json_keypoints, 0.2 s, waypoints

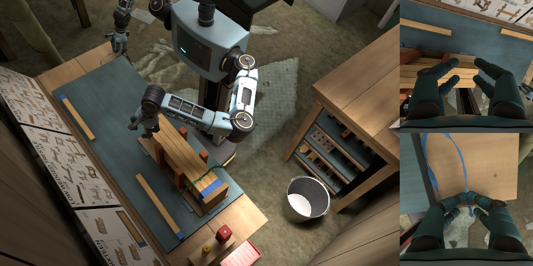R 165 -531 11, 27 -7 -96, -24 -97 0, 0, tips 16 -5 131, 19 8 131, -19 21 131, -19 -21 131. L 494 113 315, 14 -20 -97, 3 -98 21, 26, tips 19 21 131, 19 -21 131, -19 -21 131, -19 21 131. Base. Camera 839 675 1414, -38 -32 -87, -70 71 5
{"right": {"points": [133.3, -522.3, 126.0, 167.6, -521.0, 10.6, 162.8, -540.4, 10.7], "thumb": [16.0, -5.0, 130.7], "index": [18.6, 8.0, 130.8], "middle": [-18.6, 21.4, 131.3], "ring": [-18.6, -21.1, 131.3]}, "left": {"points": [476.4, 137.1, 431.2, 494.3, 90.3, 319.7, 492.7, 135.1, 310.1], "thumb": [18.6, 21.0, 131.5], "index": [18.6, -21.0, 131.3], "middle": [-18.6, -21.0, 131.2], "ring": [-18.6, 21.1, 131.4]}, "base": [0.0, 0.0, 0.000]}

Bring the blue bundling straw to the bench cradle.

{"right": {"points": [128.1, -520.4, 120.4, 166.7, -519.5, 6.3, 161.8, -539.0, 6.3], "thumb": [15.4, -5.6, 131.2], "index": [18.6, 6.2, 130.2], "middle": [-18.6, 21.7, 131.2], "ring": [-18.6, -21.5, 131.4]}, "left": {"points": [476.8, 135.9, 431.1, 494.7, 89.3, 319.7, 493.1, 133.9, 310.1], "thumb": [18.6, 21.1, 131.5], "index": [18.6, -21.9, 130.7], "middle": [-18.6, -21.6, 131.0], "ring": [-18.6, 21.6, 131.2]}, "base": [0.1, 0.1, 0.000]}
